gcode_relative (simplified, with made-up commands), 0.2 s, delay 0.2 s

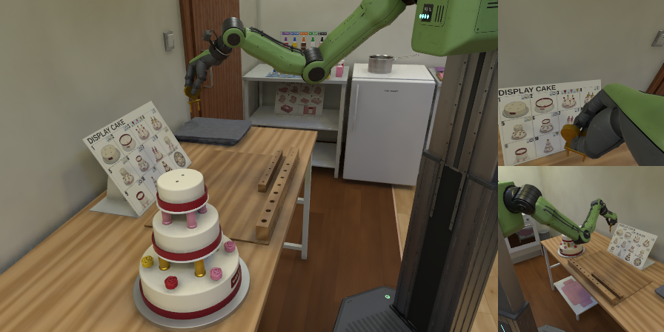R 636 -420 378, 39 13 -91, 31 -95 0, 3, tips 16 37 124, 24 54 126, 7 55 125, -10 42 56. Base. Camera 862 739 676, -30 -85 -44, -94 34 -3

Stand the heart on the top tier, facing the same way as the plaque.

G91 G1 X0.0 Y0.0 Z0.0 A0.0 B0.0 C0.0 S0.0
